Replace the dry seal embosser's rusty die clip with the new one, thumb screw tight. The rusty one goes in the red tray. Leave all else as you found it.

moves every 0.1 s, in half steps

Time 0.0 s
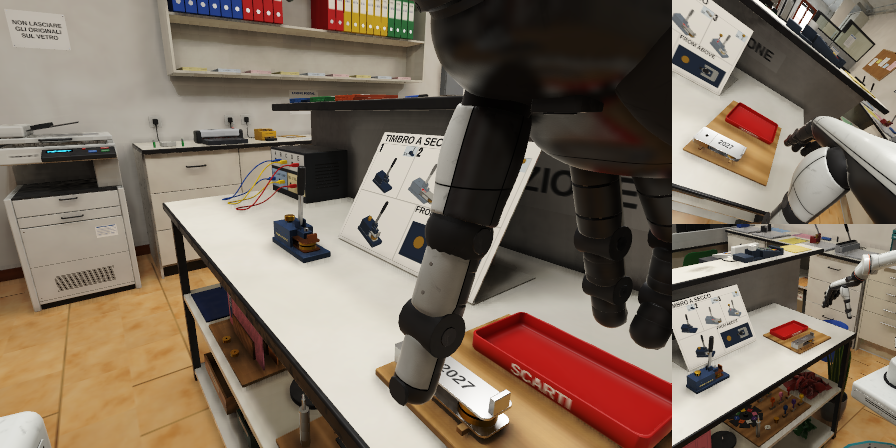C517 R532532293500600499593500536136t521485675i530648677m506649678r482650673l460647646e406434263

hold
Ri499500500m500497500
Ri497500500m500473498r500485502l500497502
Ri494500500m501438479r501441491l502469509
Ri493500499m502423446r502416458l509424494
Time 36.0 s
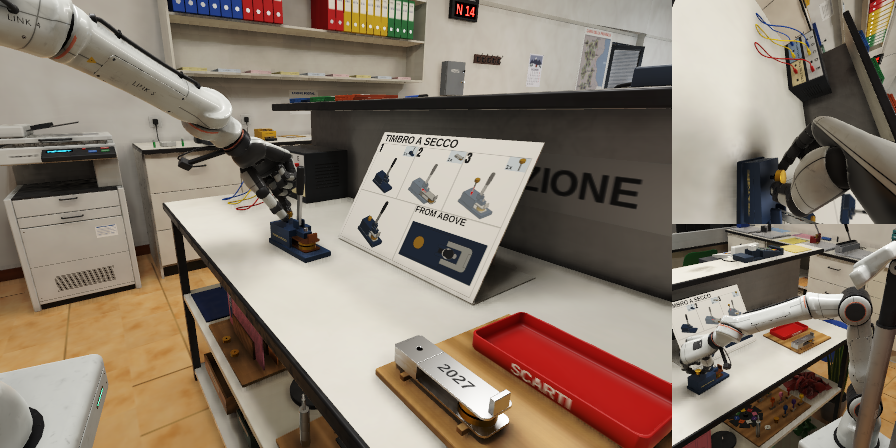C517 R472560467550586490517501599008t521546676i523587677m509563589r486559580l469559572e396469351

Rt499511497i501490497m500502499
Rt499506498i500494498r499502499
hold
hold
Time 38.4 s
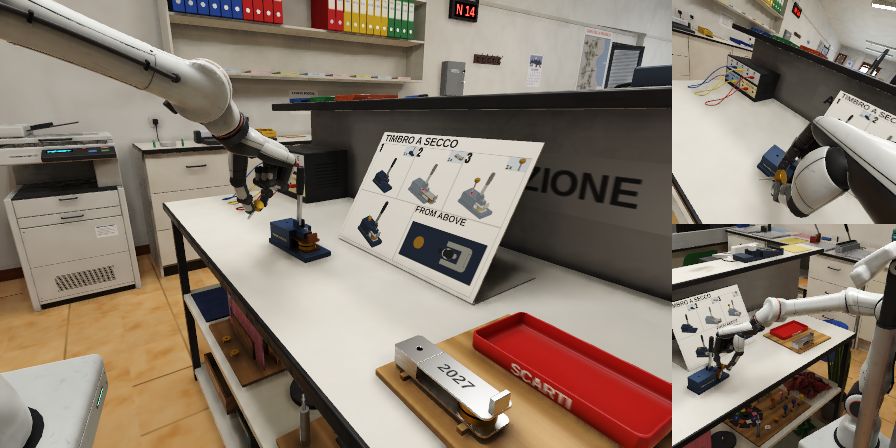C517 R458549443485595528563487577008t520546676i523586678m509564589r485561579l469560572e381467326

R477544489525522534500
R484546477525522534500
R488546474523520532500t503515496i502485495
R490548473522520534500t503517495i502483494
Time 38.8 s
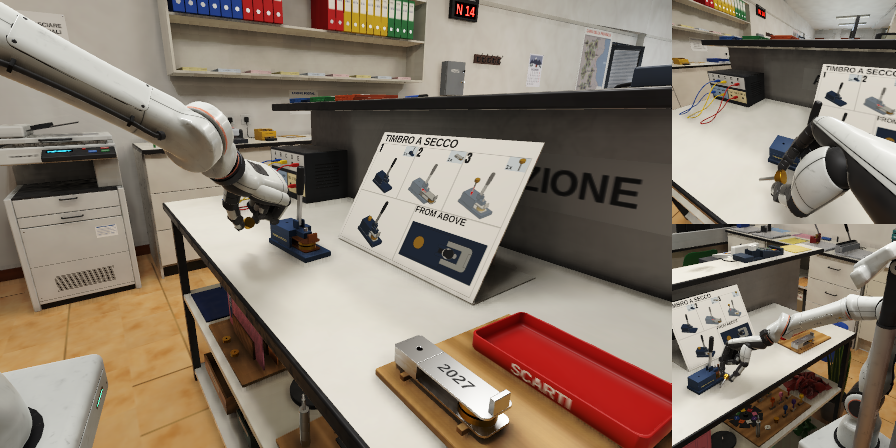C517 R454559440469582548577492564009t520546676i523586678m509564589r485561579l469560572e379467326

R489550471523522535500
R491552477518518529500
R494548485514512519500
R497528492507506510500
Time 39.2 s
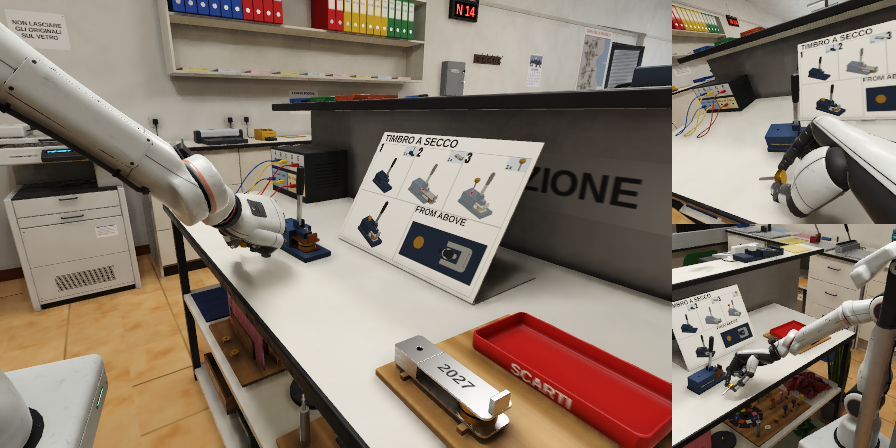C517 R452569437461569561584500554008t520546676i522586677m509564589r485561579l469560572e382467329

hold
hold
Rt502512497i501489497
Rt502507499i501494499
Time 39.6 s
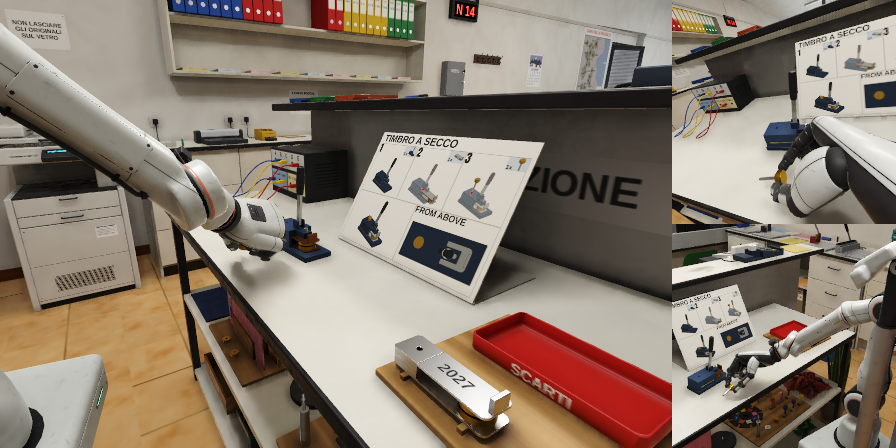C517 R452569437461568562585500553009t521545676i522587678m509564589r485561579l469560572e383467329

Ri501494498
Ri501493498
Rt501507498
hold
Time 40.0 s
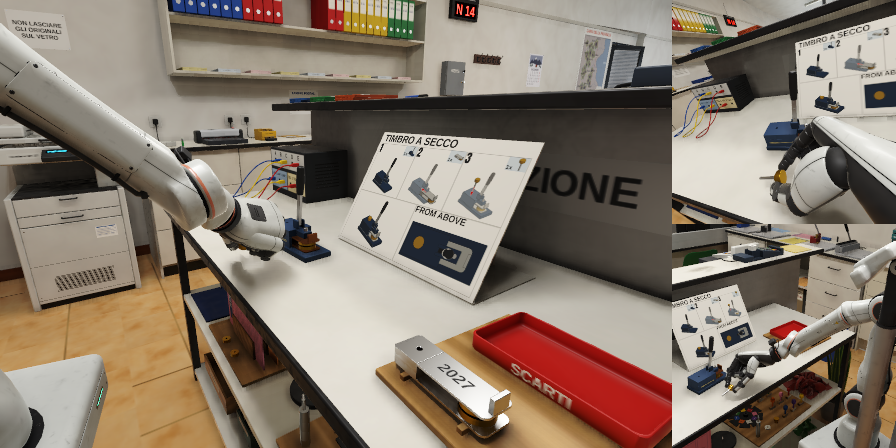C517 R452569437461569561584500553009t521545676i522587678m509565589r485561579l469560572e383467329

hold
hold
R500500500
hold
hold
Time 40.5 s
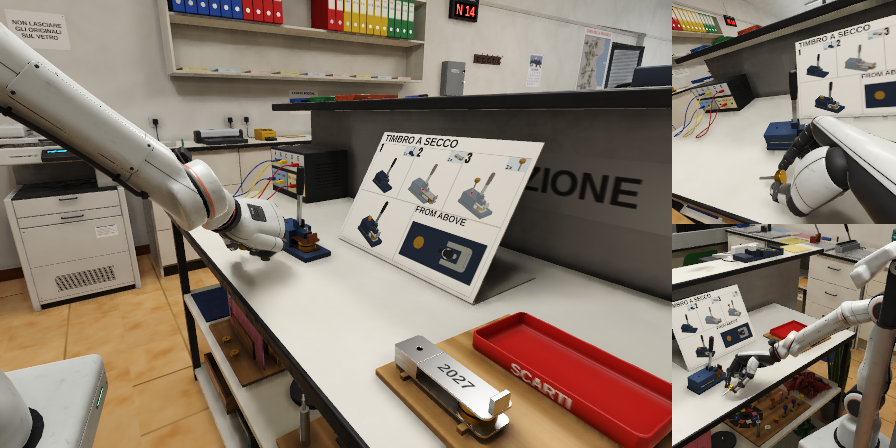C517 R452569437461569561584500554009t521545676i522587678m509565589r485561579l469560572e383467330

hold
R500518497
R500534497
R500534497t500508498i501491498
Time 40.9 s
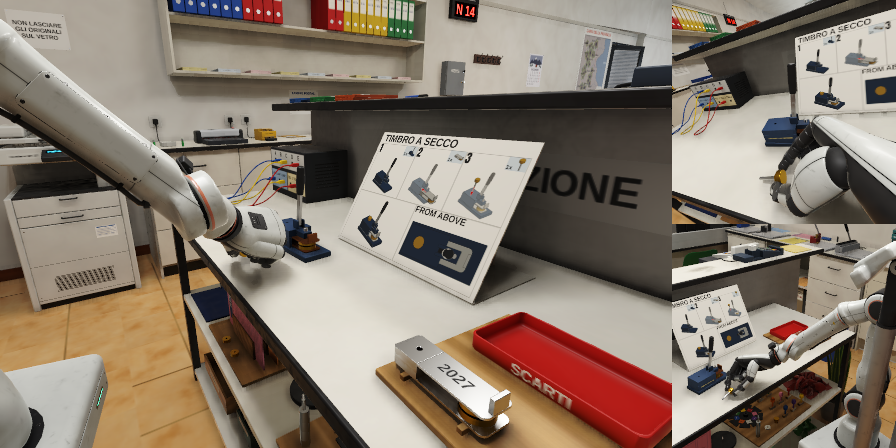C517 R452573437461569561584500554009t521545676i522587678m509565589r485561579l469560572e386467331

R500522497t500510498i501489497
R499512498t501512497i502488496
Rt501510498i501490497
Rt501508498i501492498
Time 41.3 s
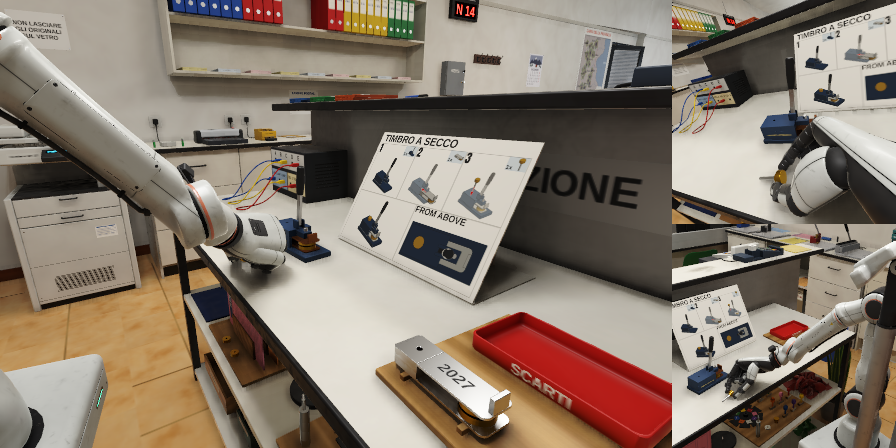C517 R452576437461568562584500554009t521545677i522587677m509564589r485561579l469560572e388467333

Rt501510497i501490497
Rt501508498i501492498
R499500498t500503499i500497499
Rt500499500i500501500
Rt500498500i500501500
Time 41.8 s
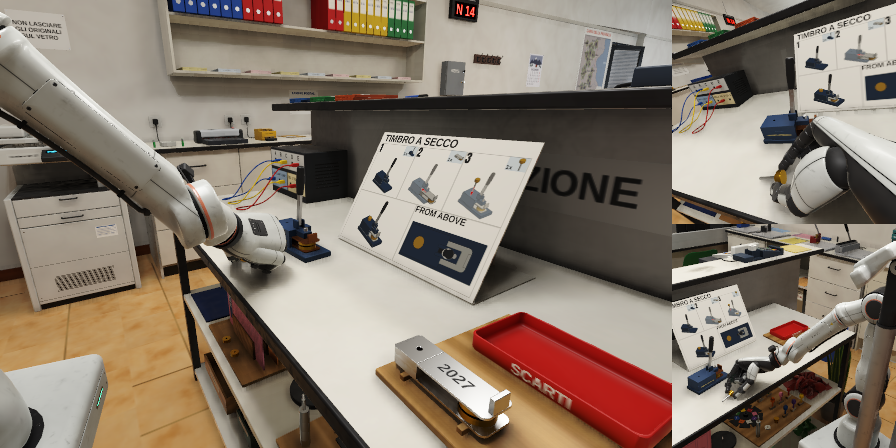C517 R452576437461568562584500553010t521544676i522588678m509565589r485561579l469560572e388467333

Rt500498500i500502500
R500498500t500497500i500502500
R500494500t500494500i500506500m500499502r500499502l500499502
R499476498t500489500i499511500m500501505r500500505l500500504
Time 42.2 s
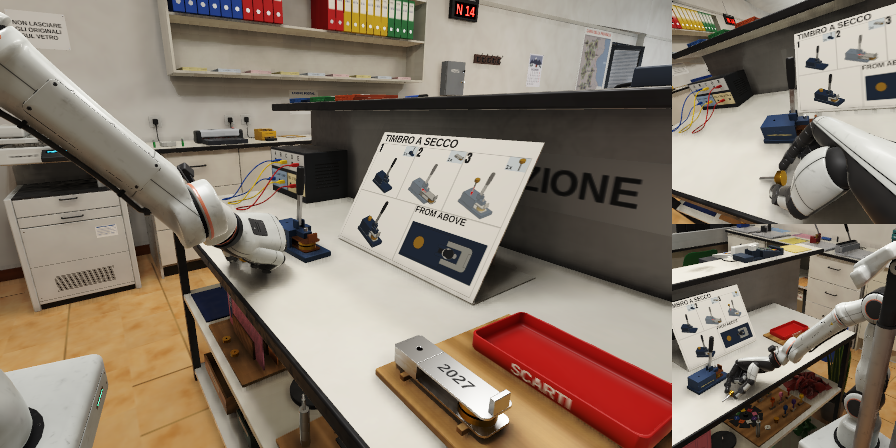C517 R452576437461569561584500554016t521541676i522591678m509564589r485561580l469559573e388467333

R500456497t500487500i499514500m500499507r500497508l500498505
R508438497496500498500m500498511r500499504l502497508
R516428498493498497500r501496506
R533434498489496491500i500502500m500499507r500498507l501500504
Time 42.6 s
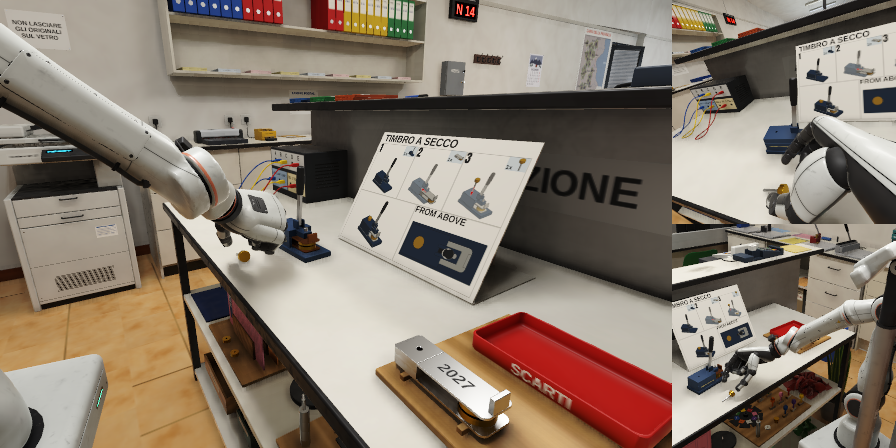C517 R454564436462570560584500554034t521528676i521605678m509562601r486558587l470556581e380467328

R550452498483496487500r500498505l500500503
R568464502477494485500m500500503r500500503
R581476506476494483500
R595486513474494482500r500501501l501499501
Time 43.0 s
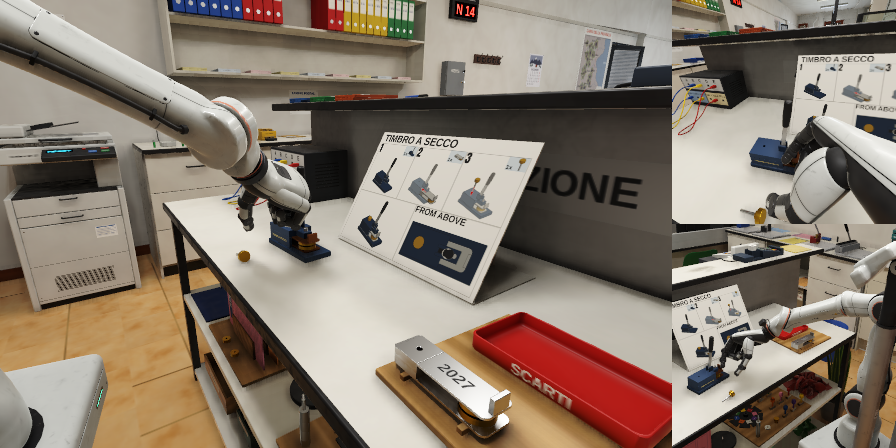C517 R466557436467581549583500556035t521527676i521606678m509562604r486556593l469556584e385467331

R603494520473494480500
R598500526474494482500
R581506528478496484500
R540518528488498487500
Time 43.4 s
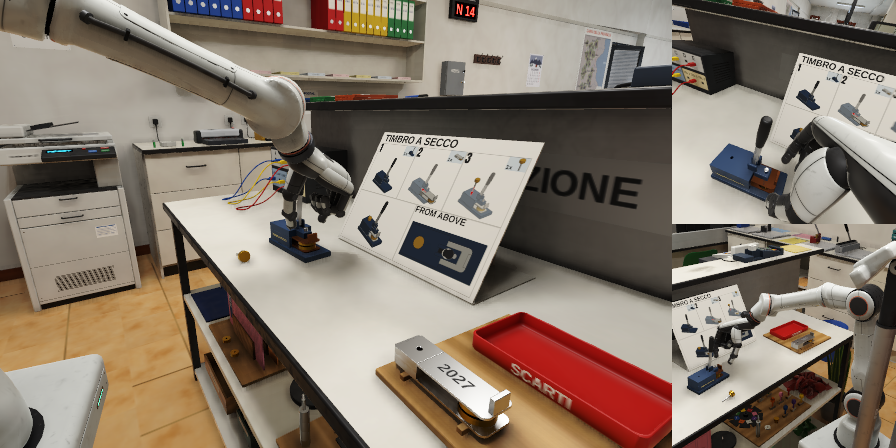C517 R490557440476593528580502560035t521527676i521606678m509562605r486557594l470555585e400468341

R502526526
R486520515
hold
hold
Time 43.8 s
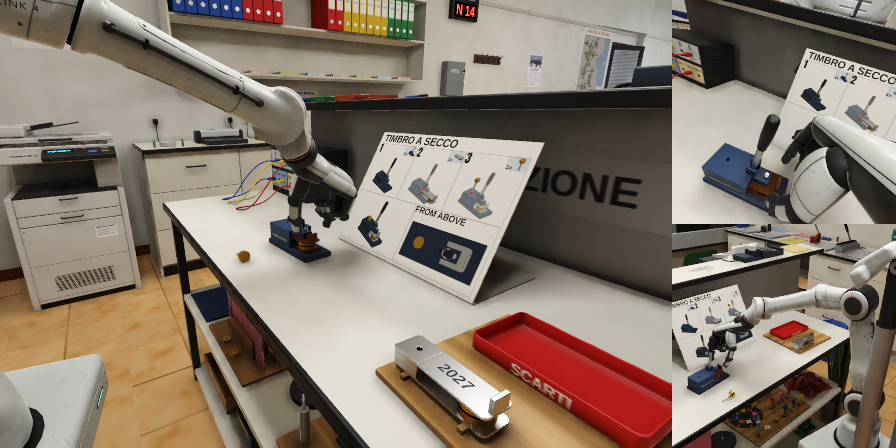C517 R490561444479594527580501560035t521528676i521606678m509562605r486557594l470555585e402469343

R499498498500500500500
hold
hold
hold
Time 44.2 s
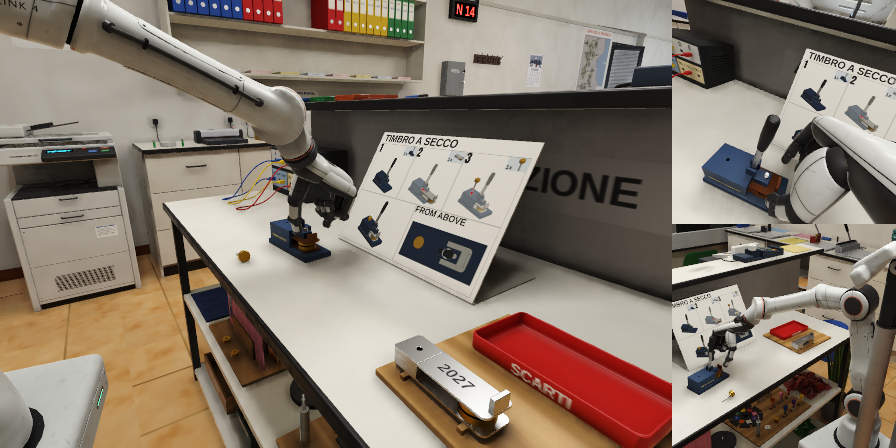C517 R490561444479594526580501560035t521528676i521606678m509562605r486557594l470555585e402469343

R490512507
R484524516
R484532519
R488532514
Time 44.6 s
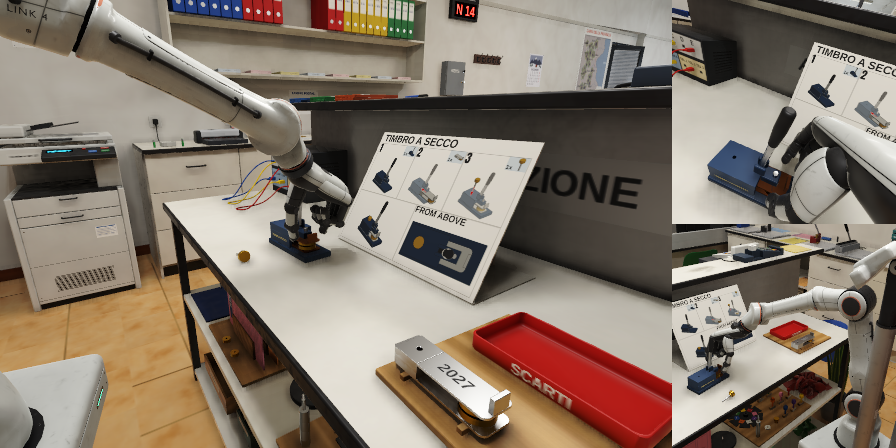C517 R487567447479594526580501561035t521528676i521606678m509562605r486557594l470555585e403469345

R493528507
R496524501
R499514498
hold
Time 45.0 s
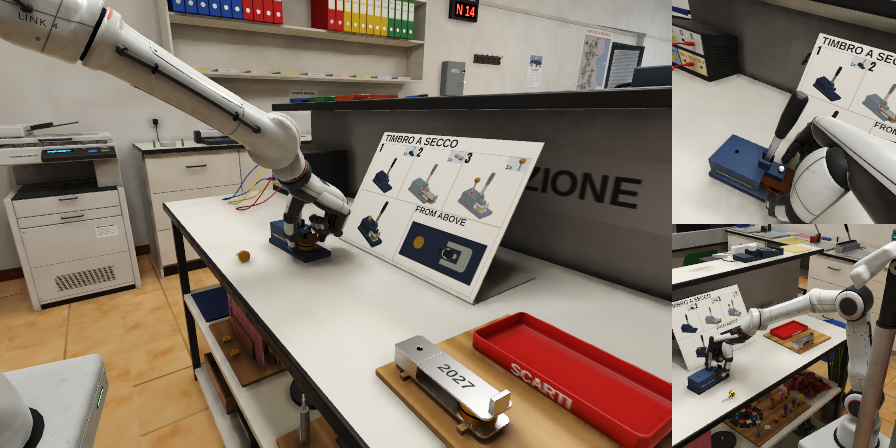C517 R487571448479594526580501561035t521528676i521606678m509562605r486557594l470555585e404470347

R500496497500500500500
hold
hold
R499498498
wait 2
Rt500505500i500496500
hold
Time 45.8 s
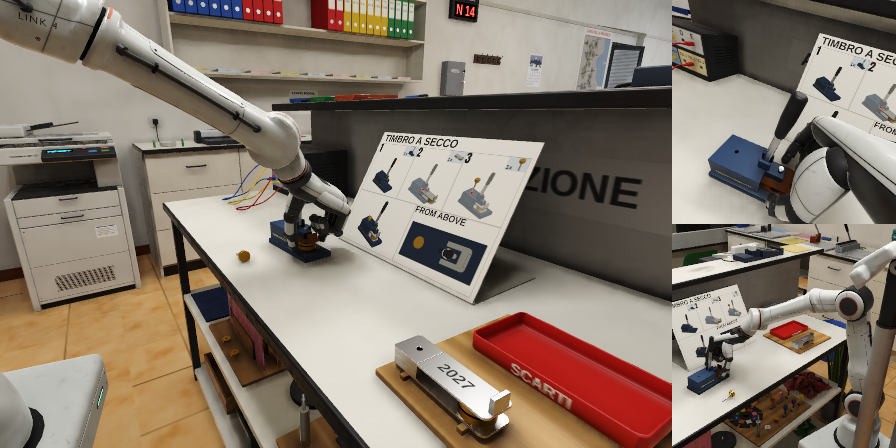C517 R487571448479594526580501561034t521528676i521605678m509562605r486557594l470555585e404470347

Rt500505500i500496500
Rt500504500i500496500
Rt500504500i500496500
Rt500499500i500496500
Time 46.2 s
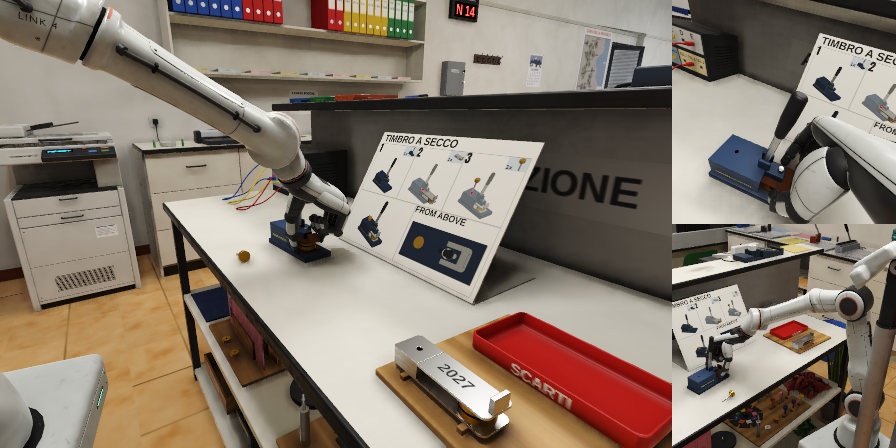C517 R487571448479594526580501561026t521533677i521600678m509562605r486557594l470555585e404470347

Ri500496500
Ri500495500
hold
Ri500495500
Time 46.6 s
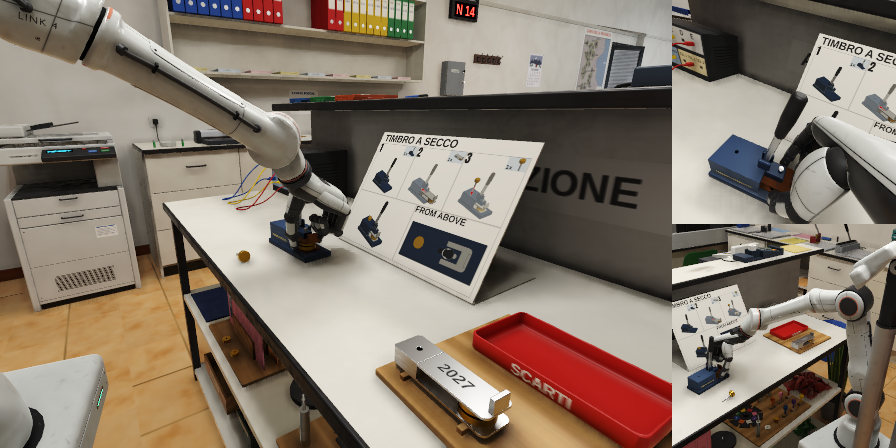C517 R487571448479594526580501561025t521532677i522595678m509562605r486557594l470555585e404470347

Ri500495500
Rt501505499i500496499l500500499
Rt501509499i501493498m500500496r500500496l500501497
Rt501509499i501493498l501501496
R504496492t501509499i501491498m500500495r500500496l501501496
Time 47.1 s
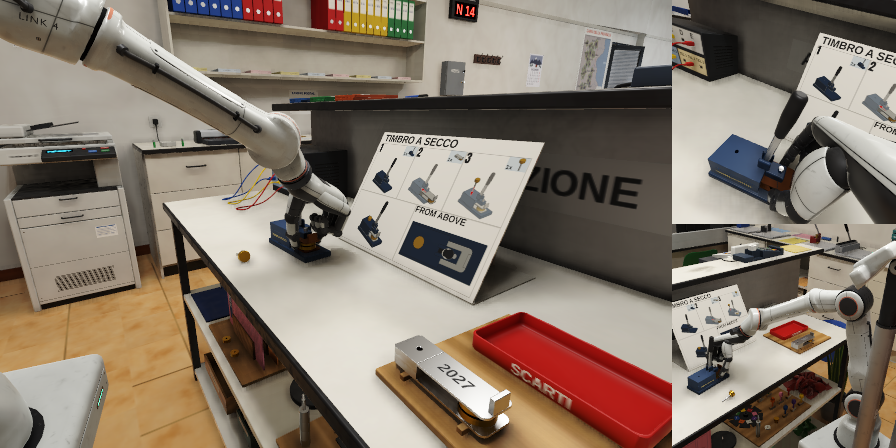C517 R487571448479594526580501561022t521534676i522593678m509562601r486557590l470556581e404470347

R513496481t501509499m500500495r500500496l501501496
R522496469t500510498i501490497r500500496
R526496464t500511498i501489498m500500496r500501496l500501497
R526494464t500512497i502488497m500500496r500501496l500501497
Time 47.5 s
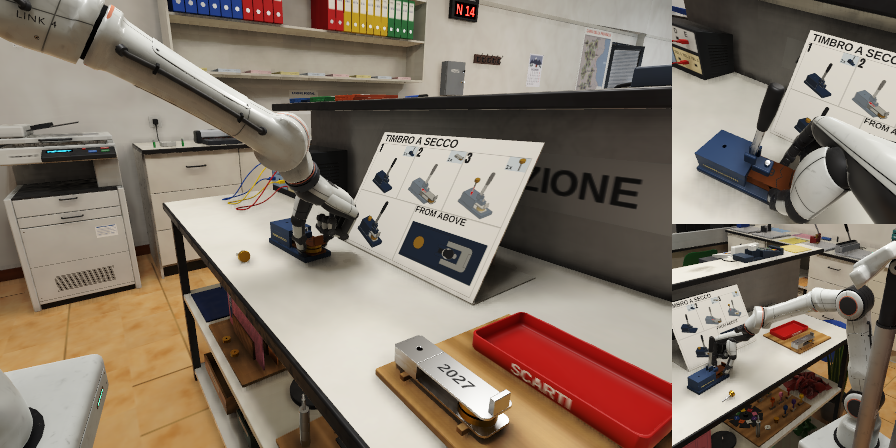C517 R491571442479594526580501561022t522535677i522592678m510562596r486558585l470558577e405470346

R524496465m500500496r500501496l500501497
R524496465m500500496r499501496l500501497
R524496465m500500496l500501497
R523494466i501489497m500501497r499502498
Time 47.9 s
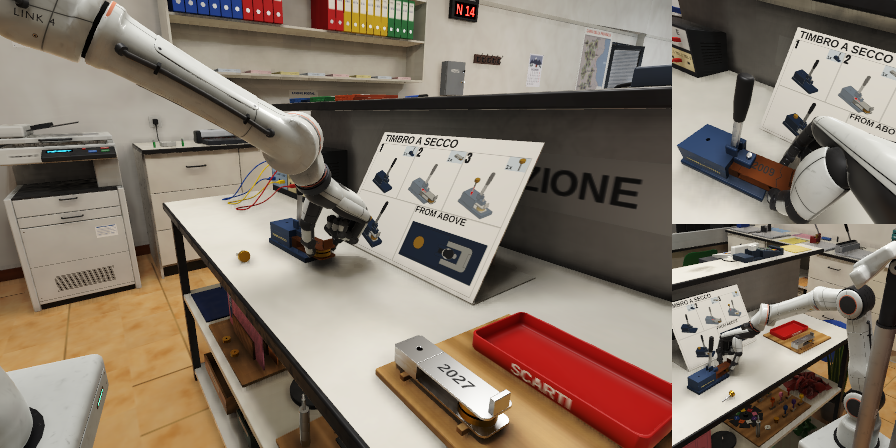C517 R496571435479594526580501561021t522535676i522592678m510562591r486559581l469559573e406470344

R523496466
R518496474m500502499r500502499
hold
hold
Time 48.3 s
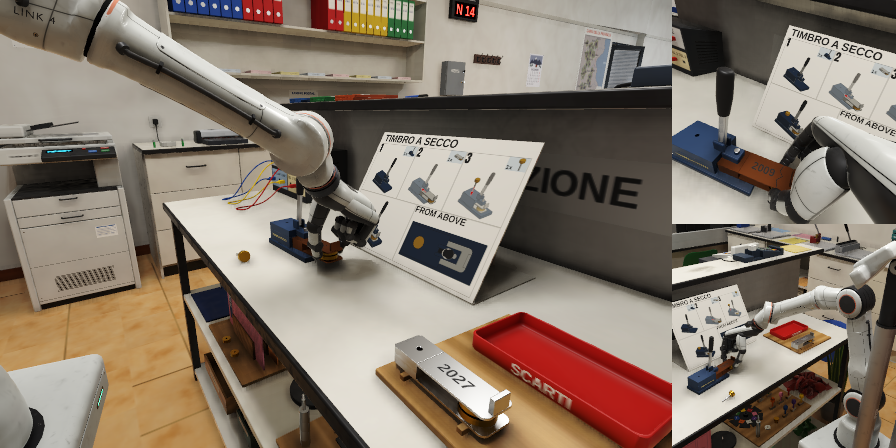C517 R500571431479594526580501561022t521535676i522592678m510564589r486560580l469559573e407470344

hold
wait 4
R498496497
hold
hold
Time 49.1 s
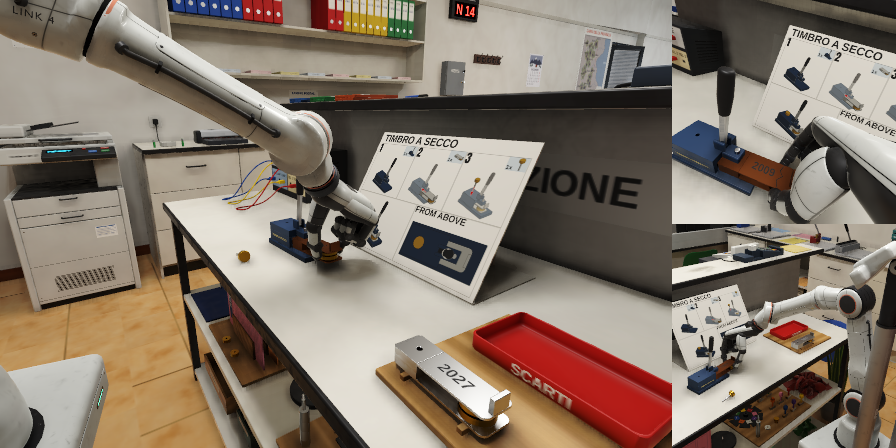C517 R499571431479594526580501561022t521535676i522592678m510564589r486560580l469559573e407470344

hold
R500496497t501506499i501494499
Rt501500500i500499500
R499496496t500499500i500501500
Rt500499500i500501500
Rt500498500i500502500
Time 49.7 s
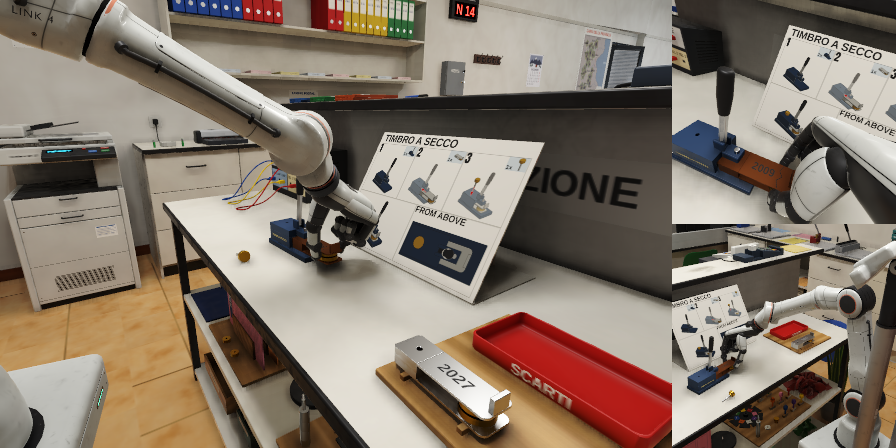C517 R499571431479594526580501561026t521533676i522595678m510564589r486560580l469559573e407470344

R498496501t500498500i500502500
R489502513500498500500t500492500i500510500m500498506r500499502l501498503
R478506524500496500500t500494500m499497510r500497509l501496505
R472510530m499497511l501497508
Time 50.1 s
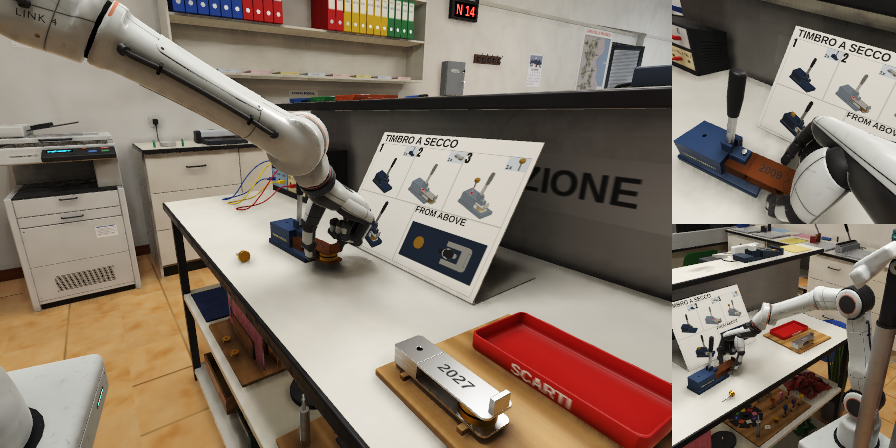C517 R497572434478594526578501562036t521526676i522604678m509562597r486558586l469556577e407470344

R475508528502498499500t501501500m499500508r500499504l500499505
R484504516502498499500m500501506r500500503l500500503
Rm500500503r500500503l501500502
Rt500501500m500500502l501500502
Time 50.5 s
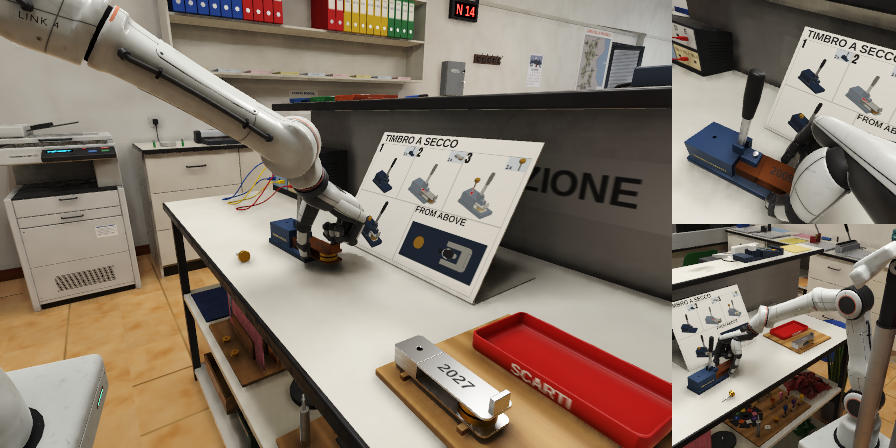C517 R494573438479594526578501563035t522527676i522606678m509562604r486557591l470555582e407470345

Rm500500501r500500503l501500503
Rr500500503
Rl500500502
R499498498m500500501
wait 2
Rr500499501
R499500498
hold
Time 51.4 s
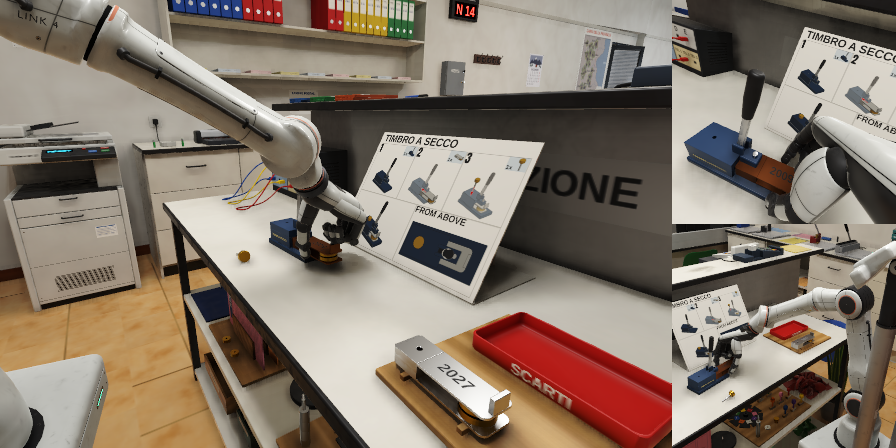C517 R494573438479594526578500563035t522528676i522606678m509561605r486557594l470555585e407470345

hold
R499500498500502500500t500505500i500494500
R499500496
Ri500494499
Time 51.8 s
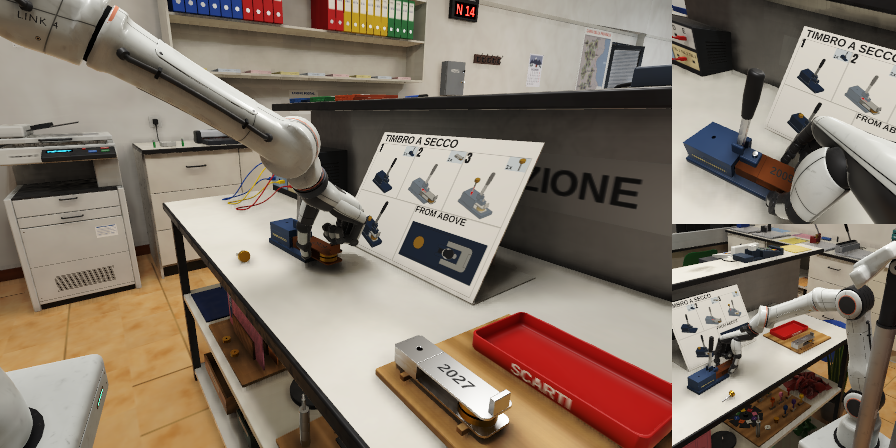C517 R494573437479594526578501562029t522531676i522601678m509561605r486557594l470555585e406470345

Rt500504500i500494499r500501500
Ri500499500
R499498498t500504500i499500500
Ri500496499r500500499
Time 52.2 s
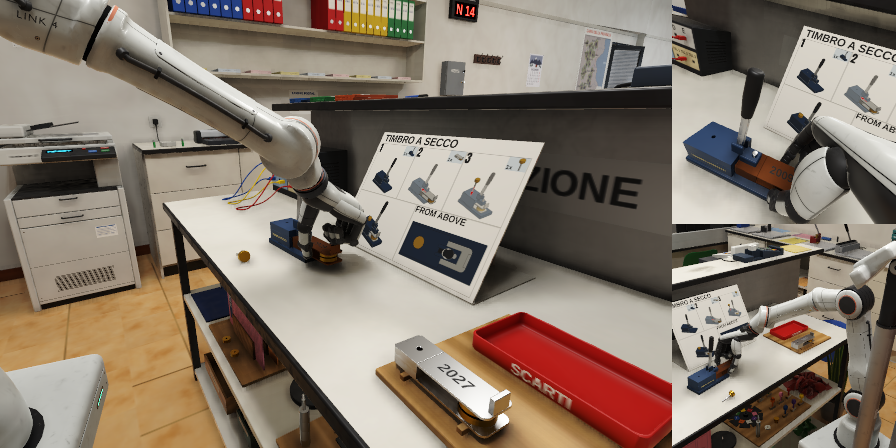C517 R494573437479594526578500562026t522534677i522600678m509561605r486557594l470555585e406470345

Rt500512497i501486497m500500496r500500496l501501497
Rt502521494i503477494m500499495l501501496
Rt502525493i503475493r500500496
Rm500500495r500500496l501501496
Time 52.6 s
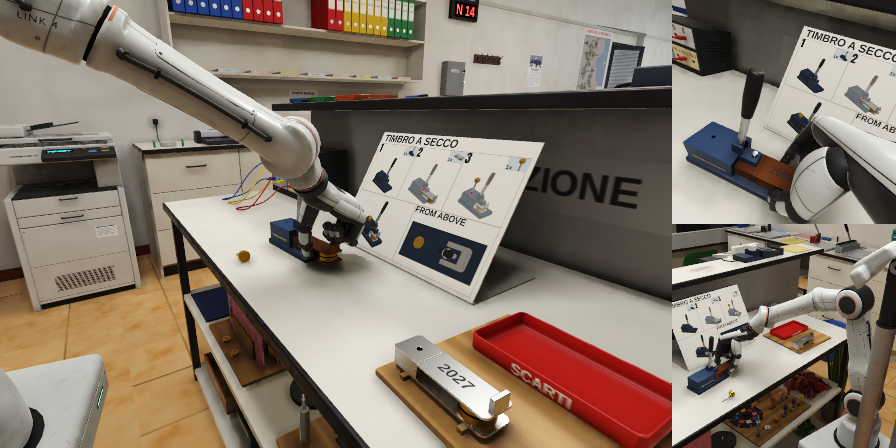C517 R494573437479594526578500562025t522534676i521600678m509561601r486557590l470556581e406470345

Rm500500495r500500496
Rr500501496l500501497
Rm500500496r500501496l500501497
Rm500500496r499501496l500501497
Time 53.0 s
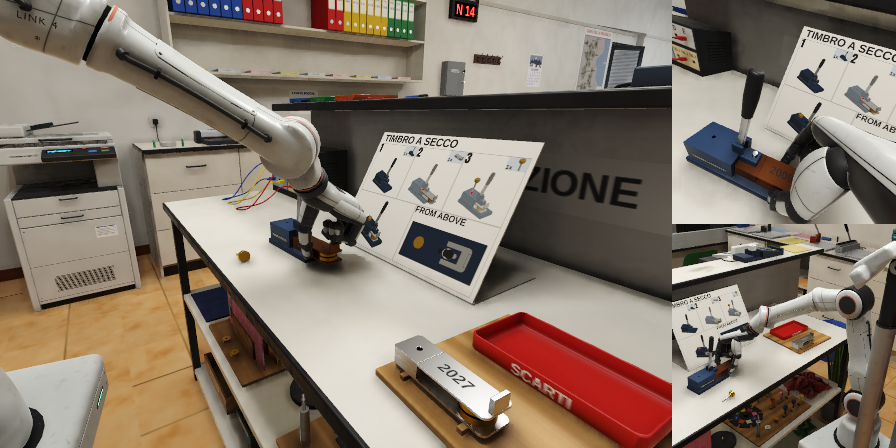C517 R494573437479594526578500562025t521534676i521600678m509561596r486558585l470558577e406470345

R502498496
R510498483500502500500m500501497r499501497l500501497
R521498470
R526498461t501517496i502480495m500502498r500502498l500501498
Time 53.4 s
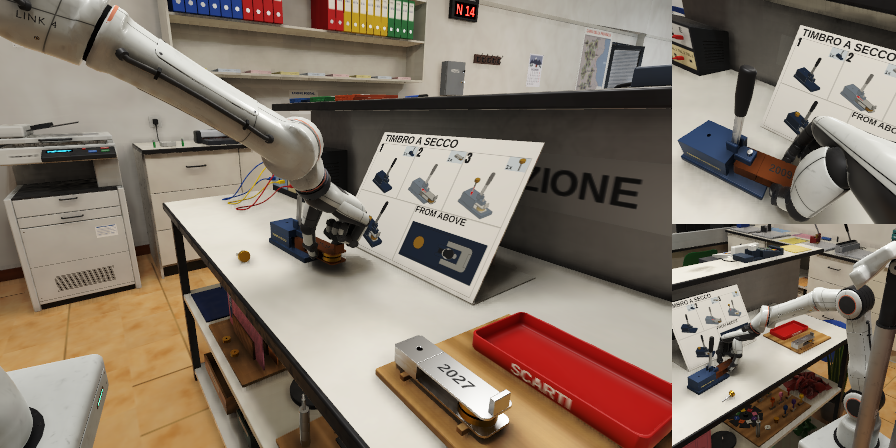C517 R496573435479594526579500562013t522543675i522593676m509562591r486559581l469559573e407470344

R528494463t501518495m500502498r500502498
R524476465500502500500i503481495
R521456470t502520495
R515440479r500501499
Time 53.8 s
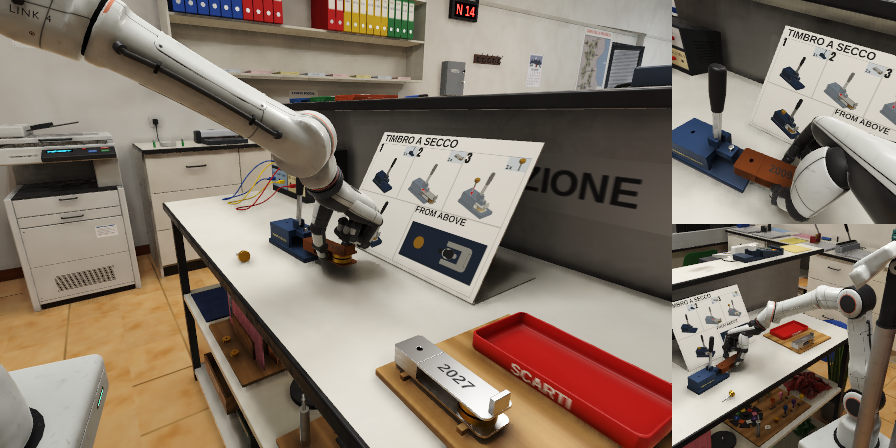C517 R502569428480594527579500561015t522542675i522592677m509564589r486560580l469560572e407470343

R509440486
R504460492
hold
hold
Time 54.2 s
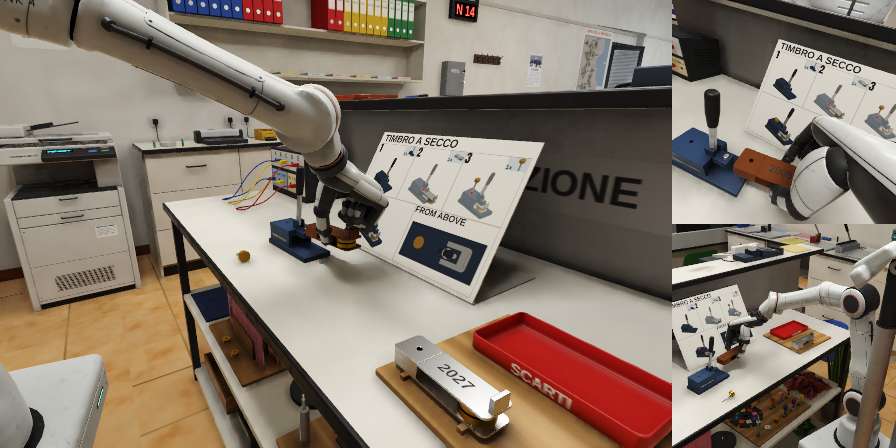C517 R503562426480594526580500561015t522542676i522592677m509564589r486561579l469560572e405469341

R499496498501500502500
hold
R500490497
R503472493
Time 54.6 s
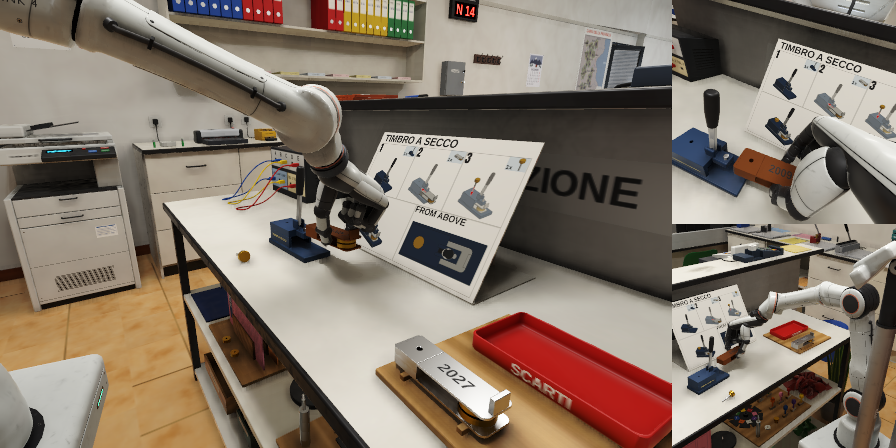C517 R503562426479594526580501561015t522542676i522592677m509564589r486561579l469560572e405469341

R510456483
R535462453500502500500
R562478418501504502500
R583490389501506502500
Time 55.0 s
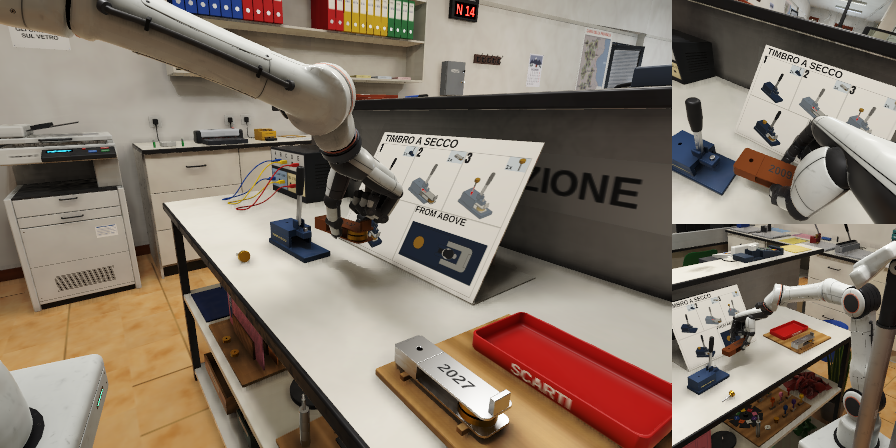C517 R510555416480594526580501559015t522542676i522592677m509564589r486561579l469560572e407469340

R593490376502508499500
R595492372502506499500
R595492372500506500500
R596492374500508500500
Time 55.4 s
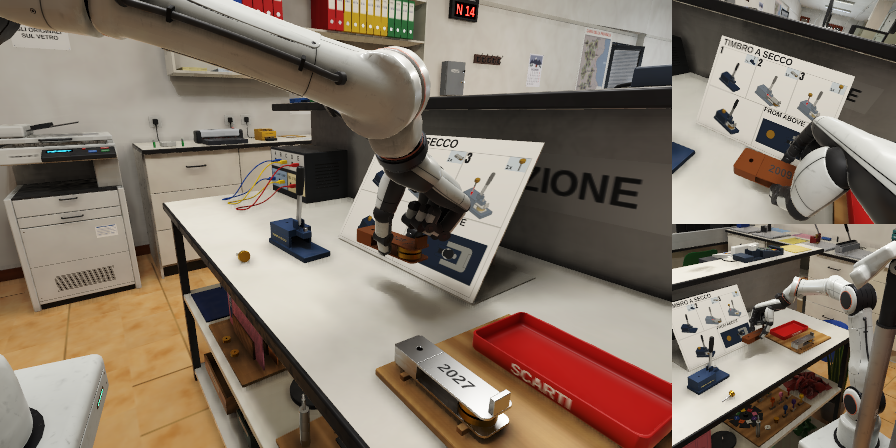C517 R531554389481594528583500556015t522542676i522592677m509564589r486561579l469560572e418472336

R596492374500508500500
R595492375500508500500
R593492376499508498500
R583490389500506497500
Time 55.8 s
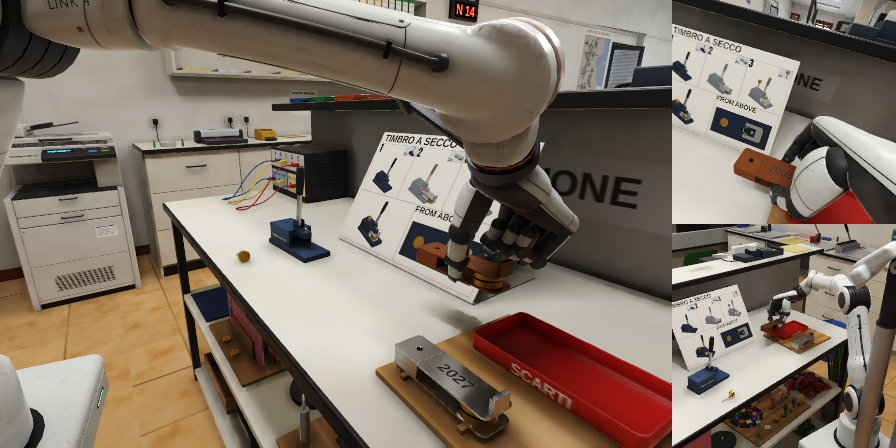C517 R552553362483594529586500551015t522542676i522592677m509564589r486561579l469560572e435481329

R575492399502506499500
R569492411502506499500
R561494421500504497500
R551498431499504498500
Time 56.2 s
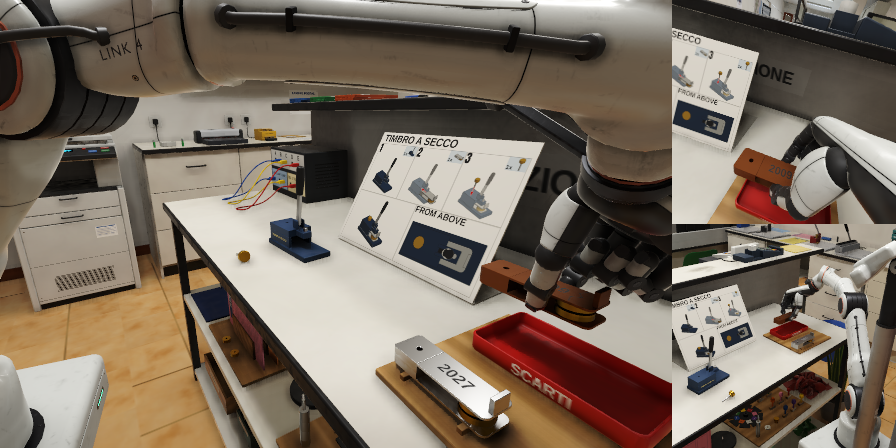C517 R568552342484594531588499548015t522542676i522592677m509564589r486561579l469560572e449493321

R544506441499504498500
R527526466
R509538489502502499500
R500528500t502521494
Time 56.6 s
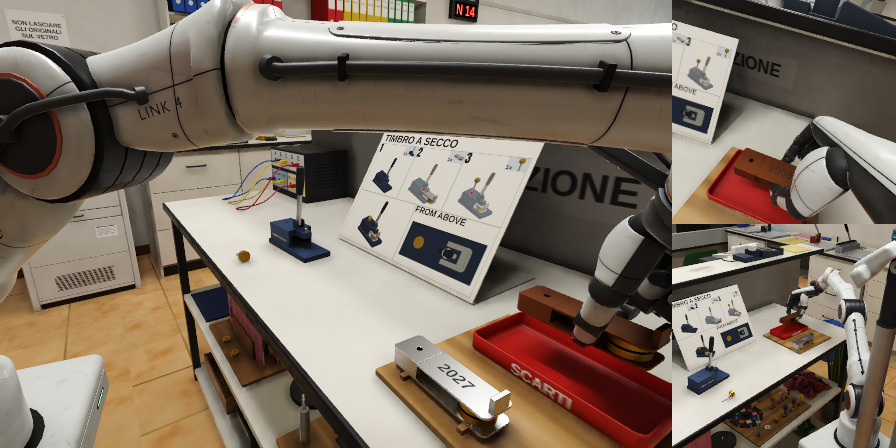C517 R574558333484594531589499546015t522542676i522592677m509564589r486561579l469560572e456502316

hold
hold
hold
hold
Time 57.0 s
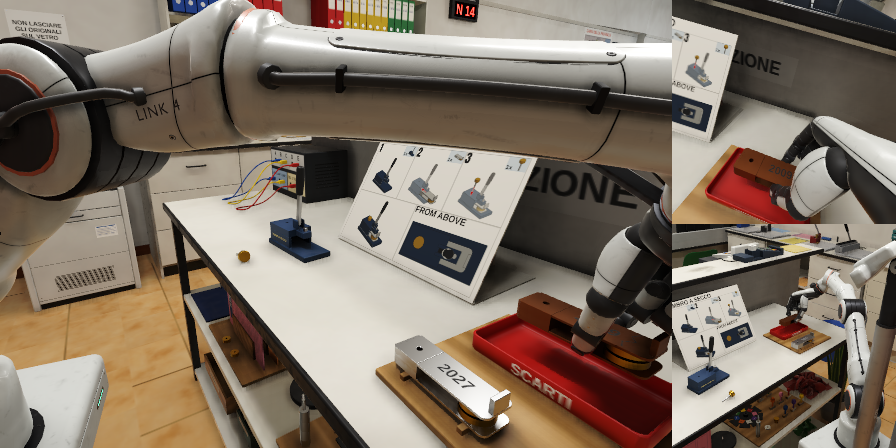C517 R574560333485594531589499546014t522542676i522592677m509564589r486561579l469560572e456501316

hold
hold
R497494502
hold
R497494502
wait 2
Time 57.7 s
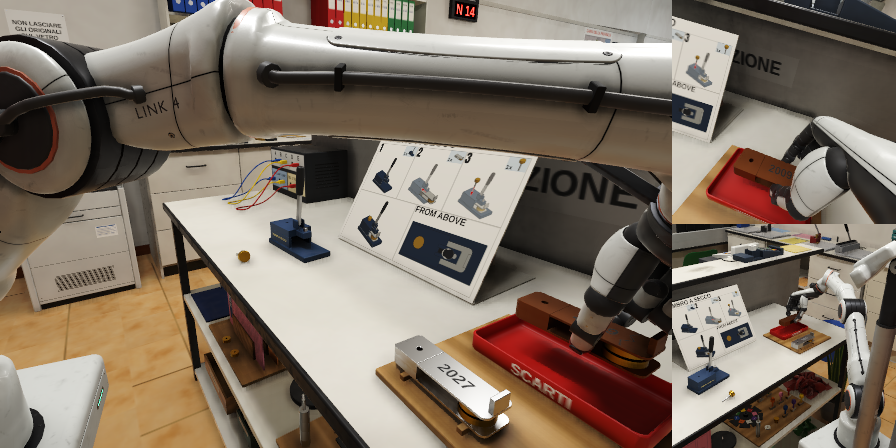C517 R574559333485594531589499546014t522542676i522592677m509564589r486561579l469560572e455501317

hold
R495516506
R493538510500498500500
R491548509
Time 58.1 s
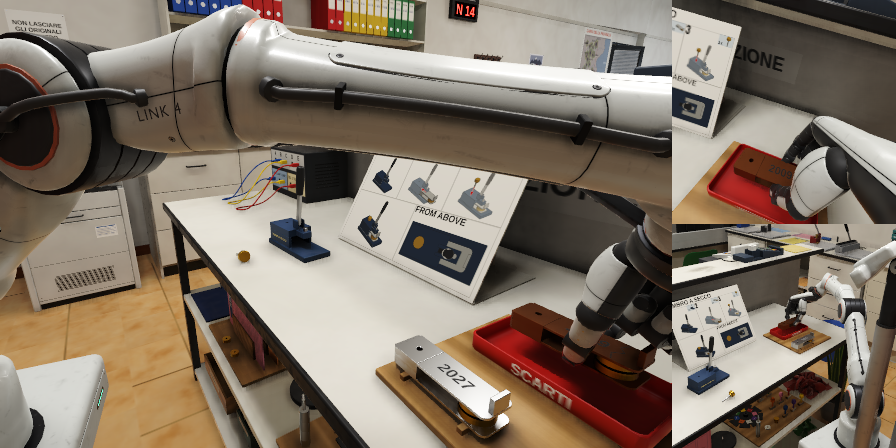C517 R574564334485594530588499547014t522542676i522592677m509564589r486561579l469560572e455501317

R495544504
R497530500
R497516500
R497504500500500500500
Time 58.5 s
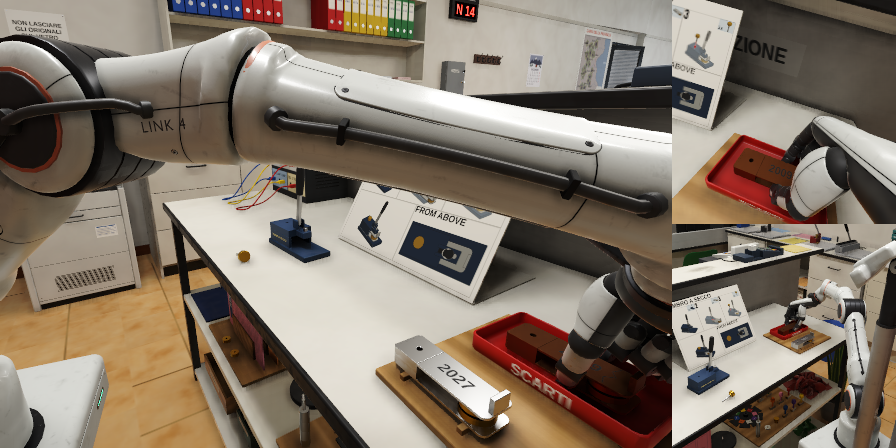C517 R573572335485594530588499547014t522542676i522592677m509564589r486561579l469560572e455501317

hold
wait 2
R498500501t501510497i501491498
R498502501t500499500i500499500
Ri500501500
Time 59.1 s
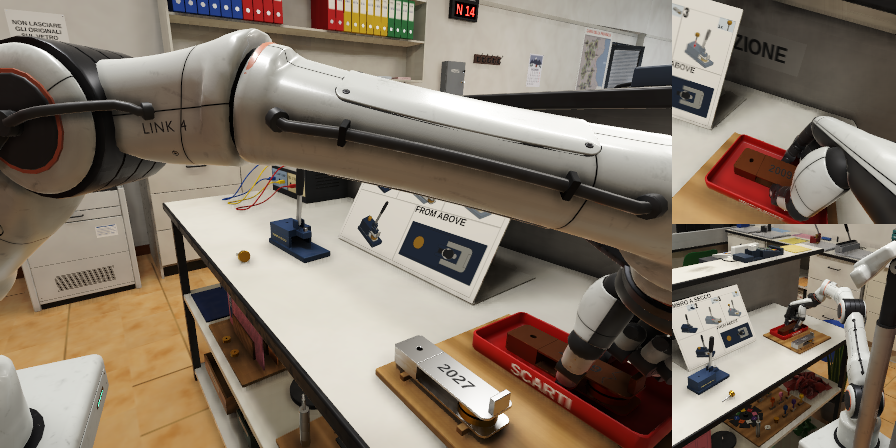C517 R573572335485594530588499547016t522542675i522594677m509564589r486561579l469560572e456501317

Rt500498500i501501500
Rt500498500i501501499
Rt500497500i500501499
Rt499489501i499507500m500499506r500498505l501497503
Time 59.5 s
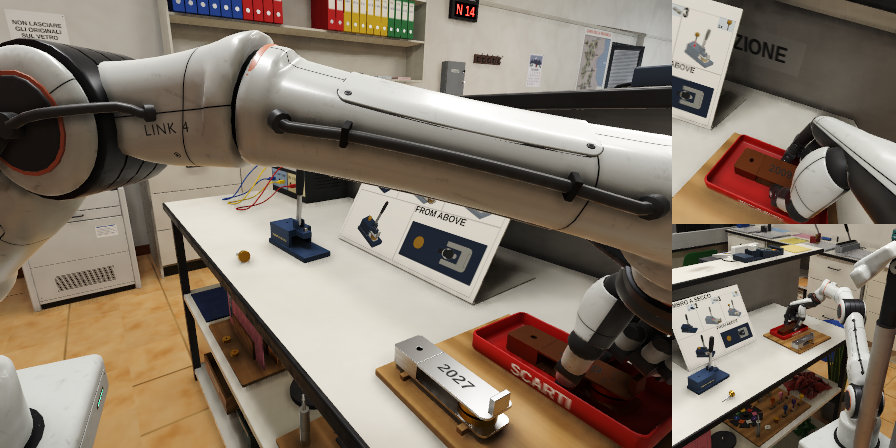C517 R573573335484594530588500547018t522541675i522597677m509564589r486561579l469560572e456501317

R497496500t499486502i499509501m500499508r500498506l500498504
R497478500t499485501i499509501m500500508r500497510l501497508
R494456499t499489501i500502501m500500508l500499505
R484434494t500495500i500498500m500499507r500501505
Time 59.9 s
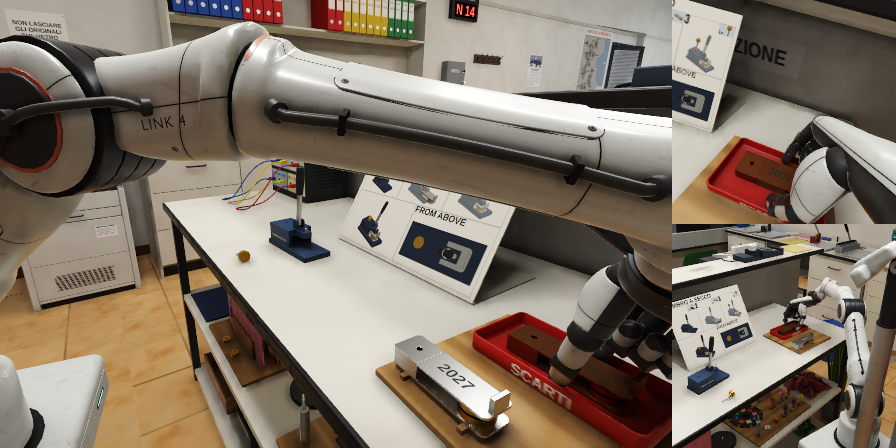C517 R573568335484594530588499547038t521525676i521606678m509563599r486558589l469556580e455501317

R469428491t500502500m500499506r500500503l501500502
R448448483t500505500r500500503l501500502
R430476479498498501500l501500502
R420488474r500499502l500500503
